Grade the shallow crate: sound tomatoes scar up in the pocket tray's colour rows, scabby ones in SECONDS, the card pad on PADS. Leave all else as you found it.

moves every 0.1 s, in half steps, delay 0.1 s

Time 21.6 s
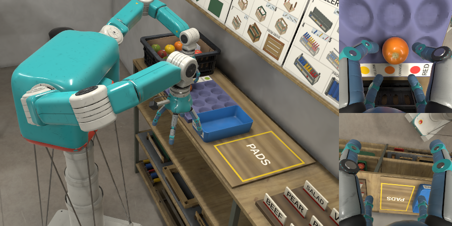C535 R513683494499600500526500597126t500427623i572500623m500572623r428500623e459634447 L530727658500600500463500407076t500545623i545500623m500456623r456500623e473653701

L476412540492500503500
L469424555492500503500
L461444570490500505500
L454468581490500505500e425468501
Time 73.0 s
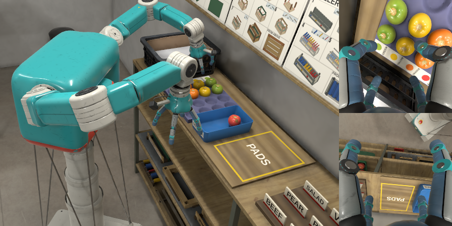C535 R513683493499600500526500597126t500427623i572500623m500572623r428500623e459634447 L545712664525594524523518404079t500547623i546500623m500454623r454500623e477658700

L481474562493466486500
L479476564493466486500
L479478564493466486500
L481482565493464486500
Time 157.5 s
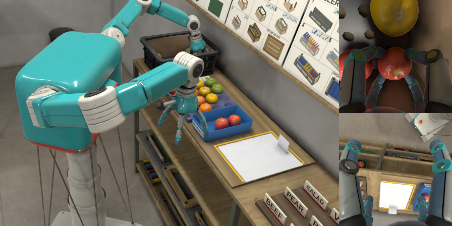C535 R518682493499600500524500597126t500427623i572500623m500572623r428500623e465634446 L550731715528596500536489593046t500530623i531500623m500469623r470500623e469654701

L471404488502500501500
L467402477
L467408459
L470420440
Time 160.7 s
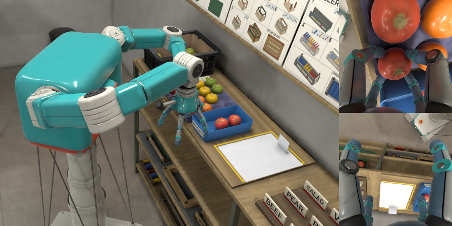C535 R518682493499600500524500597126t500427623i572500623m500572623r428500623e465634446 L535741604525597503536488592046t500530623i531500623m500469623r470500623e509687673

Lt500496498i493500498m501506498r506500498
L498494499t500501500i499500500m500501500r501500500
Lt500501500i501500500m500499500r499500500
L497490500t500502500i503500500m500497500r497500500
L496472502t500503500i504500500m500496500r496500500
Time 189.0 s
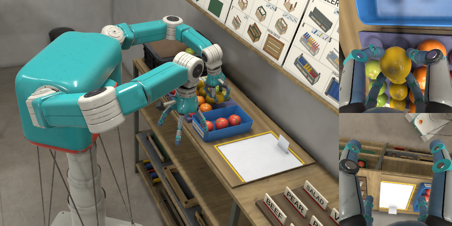C535 R518682493499600500524500597126t500427623i572500623m500572623r428500623e465634446 L564733617523597506464514408046t500530623i531500623m500470622r469500623e511678673

L503536500i487501496r513501496
L501524498i487501496r513501496
L498512499i487501496r513501496
Li486501496r513501496
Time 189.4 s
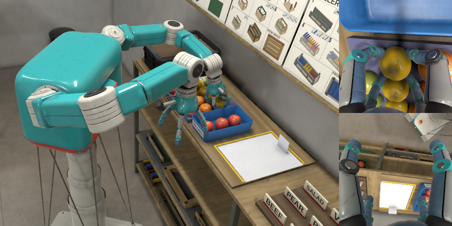C535 R518682493499600500524500597126t500427623i572500623m500572623r428500623e465634446 L565742617523597506464514408046t500530623i531500623m500470622r469500623e511681672

Li486502496r513502496
Li486502496r513502496
Li487502496r513502496
Li487502496r513502496
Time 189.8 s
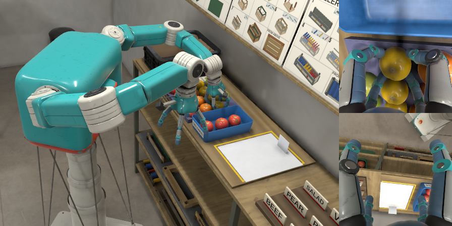C535 R518682493499600500524500597126t500427623i572500623m500572623r428500623e465634446 L565742617524597506464514408046t500530623i531500623m500470622r469500623e511681672

Lt500495498i493501498m500506498r507501498
L498494499t500501500i499500500m500501500r501500500
Lt500502500i501500500m500499500r499500500
L497492500t500502500i503500500m500497500r497500500
L496482502t500503500i503500500m500496500r497500500
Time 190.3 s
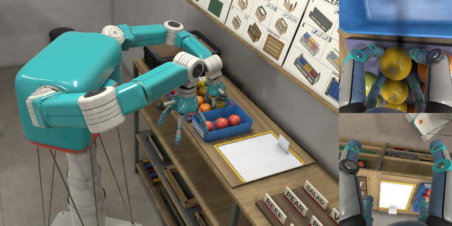C535 R518683493499600500524500597126t500427623i572500623m500572623r428500623e465634446 L565741617524597506464514408050t500533623i534500623m500468623r467500623e511681672

L493462502t500508500i507500500m500492500r492500500
L488438505t500513500i512500500m500487500r488500500
L484418513t500511500m500488500
L482408527503500500500
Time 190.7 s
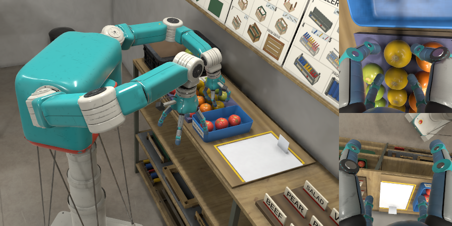C535 R518683493499600500524500597126t500427623i572500623m500572623r428500623e465634446 L563726619524597506464514408075t500545623i544500623m500456623r456500623e510675675

L476408546504500501500
L474418564504500501500
L472432579506500502500r499500500
L471452591505498504500
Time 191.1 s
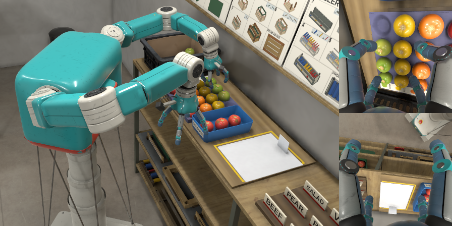C535 R518682493499600500524500597126t500427623i572500623m500572623r428500623e465634446 L557710634523597509464518408079t500546623i546500623m500454623r454500623e502665683

L472468600505498504500
L472482606506500502500
L474490607506500502500
L474494607506498502500
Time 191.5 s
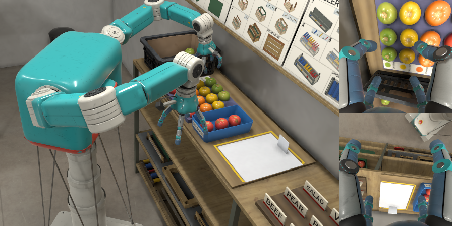C535 R518682493499600500524500597126t500427623i572500623m500572623r428500623e465634446 L552707657521597513464520409079t500546623i546500623m500454623r454500623e487658694

L475494605506498502500
L475494605506500502500
L475494605507500501500
L474492607507498501500
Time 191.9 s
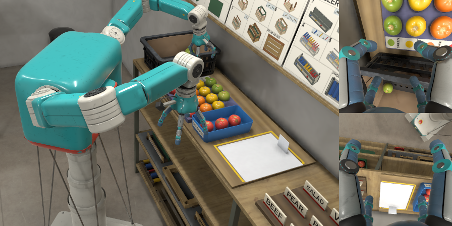C535 R518682493499600500524500597126t500427623i572500623m500572623r428500623e465634446 L547706677520596517464524410079t500546623i546500623m500454623r454500623e472650700

L474492607506498502500
L475494605506500502500
L477494607506500502500
L477494607506498502500
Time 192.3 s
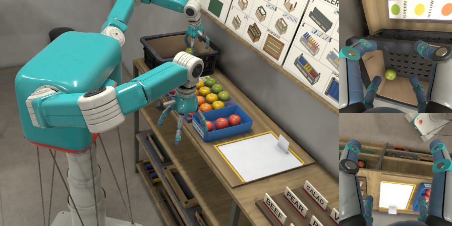C535 R518682493499600500524500597126t500427623i572500623m500572623r428500623e465634446 L541705704518596522465527411079t500546623i546500623m500454623r454500623e461644700

L475496605506498502500
L475504605506500502500e482498503
L478514605506500500500
L482528601506500500500
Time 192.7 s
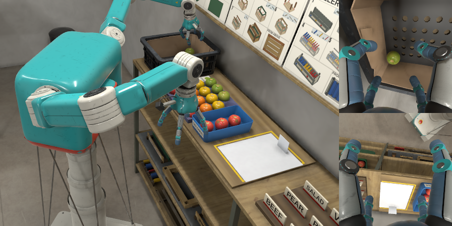C535 R518682493500600500524500597126t500427623i572500623m500572623r428500623e465634446 L537707724517595525465530411079t500546623i546500623m500454623r454500623e457643701

L486546593506498502500
L494562577
L499572560503500500500
L500566540503500500500
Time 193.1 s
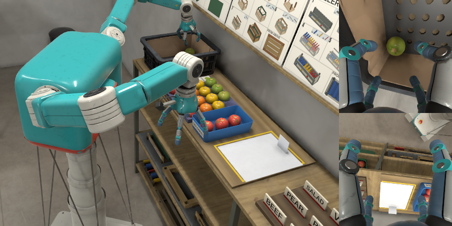C535 R518682493499600500524500597126t500427623i572500623m500572623r428500623e465634446 L535721742516595528465532412079t500546623i546500623m500454623r454500623e462647701

L502552523
L502532510
L500514503
hold
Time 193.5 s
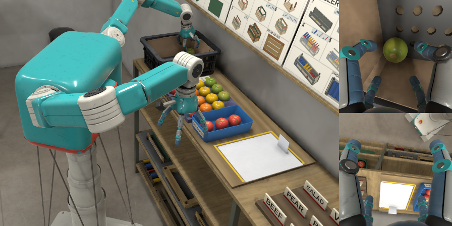C535 R518682493499600500524500597126t500427623i572500623m500572623r428500623e465634446 L536728745516594529465533412079t500546623i546500623m500454623r454500623e466651702

hold
hold
L502514507t500495500i495500500m500505500r505500500
L505532512
L507542514t500495500i495500500m500505500r505500500
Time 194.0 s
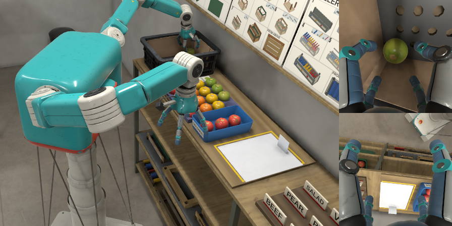C535 R518682493500600500524500597126t500427623i572500623m500572623r428500623e465634446 L536730745516594529465533412074t500544623i544500623m500456623r456500623e468653702

L505540512t500495500i495500500m500505500r505500500
L503530508t500495500i495500500m500505500r505500500
L502522507t500495500i495500500m500505500r505500500
L500510506t500495500i495500500m500505500r505500500
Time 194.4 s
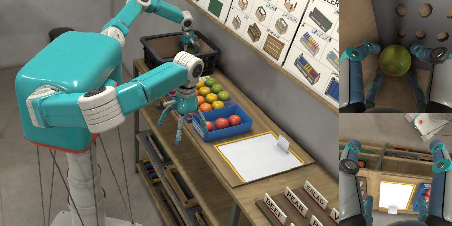C535 R518682493499600500524500597126t500427623i572500623m500572623r428500623e465634446 L538738748516594529465533412063t500538623i539500623m500461623r461500623e471658702

Lt500495500i495500500m500505500r505500500
Lt500495500i495500500m500505500r505500500
Lt500495500i495500500m500504500r505500500
Lt500499500i495500500m500504500r505500500
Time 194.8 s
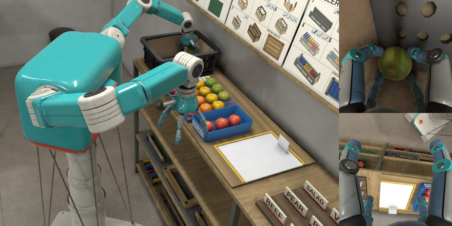C535 R518682493499600500524500597126t500427623i572500623m500572623r428500623e465634446 L538739748516594529465533412052t500532623i533500624m500466623r467500623e471658702

L499498502t500501500i500500499m500499500r505500500
Lt500497499i495500499m500504499r504500499
Lt500492498i490500497m500509498r508500497
Lt500489497i484500495m500514496r513500495
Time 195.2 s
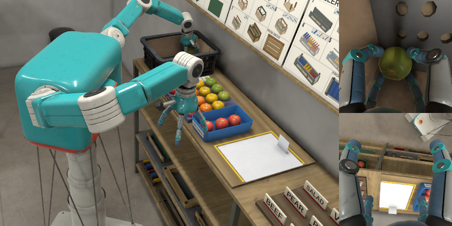C535 R518682493499600500524500597126t500427623i572500623m500572623r428500623e465634446 L538739748516594529465533412049t500531623i531500623m500468623r470500623e471658702

Lm500514496r514500495
L498494499
L495476493r513500496
L494454489
L490432481t500491497
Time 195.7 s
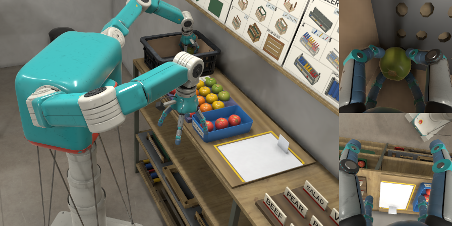C535 R518682493499600500524500597126t500427623i572500623m500572623r428500623e465634446 L537735747516594529465533412048t500530623i531500623m500469623r470500623e469655702

L489416472
L491408461497500500500
L496408449
L504416437
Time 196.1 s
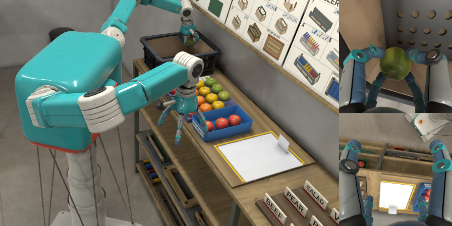C535 R518682493499600500524500597126t500427623i572500623m500572623r428500623e465634446 L536714737516595528465532412047t500530623i531500623m500469623r470500623e461646701

L511428425497500500500
L518444415
L526458409498500499500
L530472404497500497500
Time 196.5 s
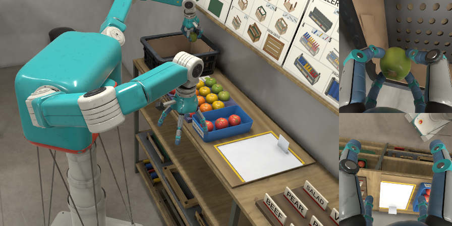C535 R518682493499600500524500597126t500427623i572500623m500572623r428500623e465634446 L541704718517595527465531412047t500530623i531500623m500469623r470500623e460644700

L534484402496500499500
L535490401
L537494402497502500500
L537494402496502499500
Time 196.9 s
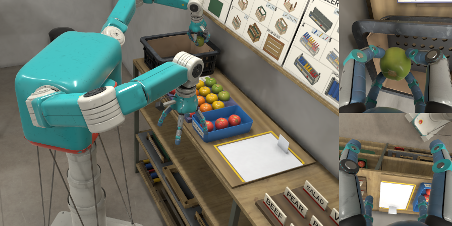C535 R518682493499600500524500597126t500427623i572500623m500572623r428500623e465634446 L549702696517596524464529411047t500530623i531500623m500469623r470500623e468648700

L535494401496500499500
L537492402e564524481
L537492402497500497500e566522475
L536492399
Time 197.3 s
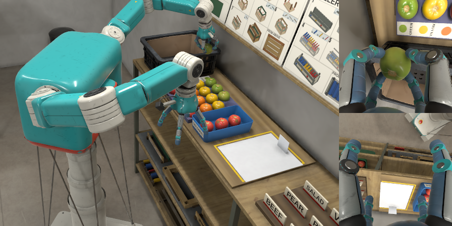C535 R518683493499600500524500597126t500427623i572500623m500572623r428500623e465634446 L556701677518596522465527410047t500530623i531500623m500469623r470500623e482654696

L534496402496500499500
L535492404
L537492402496502499500
L535498401
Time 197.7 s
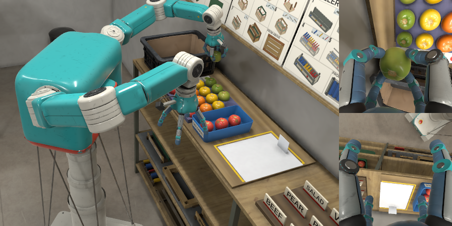C535 R518682493500600500524500597126t500427623i572500623m500572623r428500623e465634446 L565701655518596519465525410047t500530623i531500623m500469623r470500623e497659687

L535504404498500499500m499512496
L537516405497500497500m499512496
L537530411m499512496
L534552424497500500500m499512496
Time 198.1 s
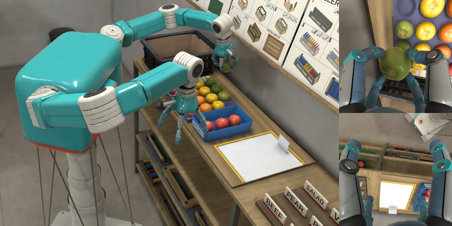C535 R518682493500600500524500597126t500427623i572500623m500572623r428500623e465634446 L574707632519597518465524410047t500530623i531500623m500469622r470500623e510664673

L528568437497500500500m498512496
L522582456497500497500m498512496
L518586473m498512496
L512582486m498512496
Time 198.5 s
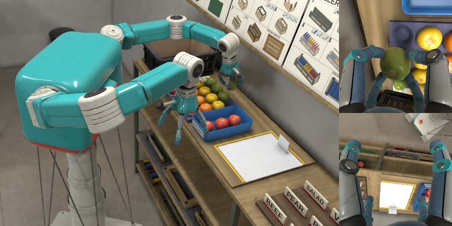C535 R518682493499600500524500597126t500427623i572500623m500572623r428500623e465634446 L579725624519597517465523409047t500530623i531500623m500469622r470500623e516673665

L508574494498502499500m498512496
L506560500m498512496
L502550501m498512497
L502536501m498512497
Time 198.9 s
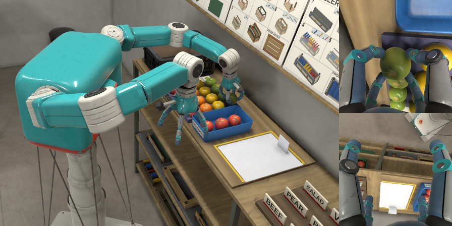C535 R518682493499600500524500597126t500427623i572500623m500572623r428500623e465634446 L580737624520597516464522409047t500530623i531500623m500469622r470500623e516680663

L500524500m498512497
L500510500m498512496
Lm498512496
Lm498512496
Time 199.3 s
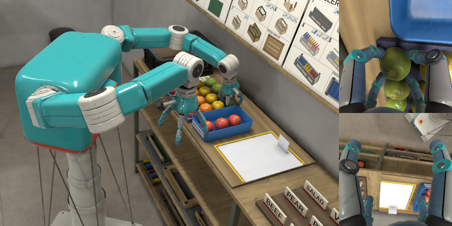C535 R518682493499600500524500597126t500427623i572500623m500572623r428500623e465634446 L581741624520597516464522409047t500530623i531500623m500469622r470500623e516682663

L497496500m498512496
Lm498512496
Lm498512496
Lm498512496
Lm498512496
Lm498512496
Lm498512497
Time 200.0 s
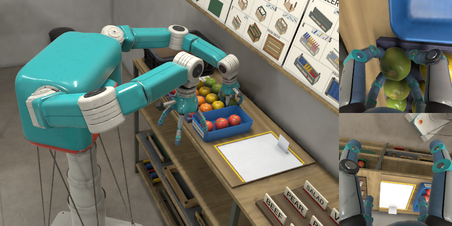C535 R518683493499600500524500597126t500427623i572500623m500572623r428500623e465634446 L581741624520597516464522409047t500530623i531500623m500469622r470500623e516682663

Lm498512497
Lm498512496
Lt500495499i493500499m499506499r506500499
L497494500t500501500i499500500m500501500r501500500
Lt500502500i501500500m500499500r499500500
L497494500t500503500i503500500m500498500r498500500
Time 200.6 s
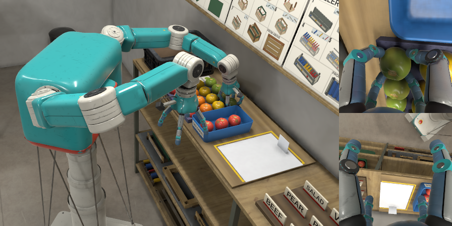C535 R518682493499600500524500597126t500427623i572500623m500572623r428500623e465634446 L580741624520597516464522409051t500532623i533500623m500467623r469500623e516682663

L496482499t500503500i503500500m500496500r497500500
L493462496t500507500i508500500m500492500r492500500
L488440492499500502500t500515500i515500500m500484500r484500500
L479420487497500503500t500522500i522500500m500477500r477500500
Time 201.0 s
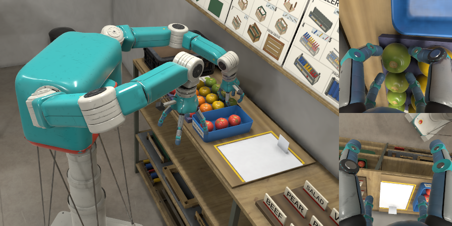C535 R518683493499600500524500597126t500427623i572500623m500572623r428500623e465634446 L579734623520597516464522409067t500540623i540500623m500460623r461500623e516678664

L470410482493500508500t500526500i526500500m500473500r473500500
L464404477490500515500t500517500i520500500m500481500r479500500
L458406472486500519500t500510499r488500499
L449410467483500520500i504500499
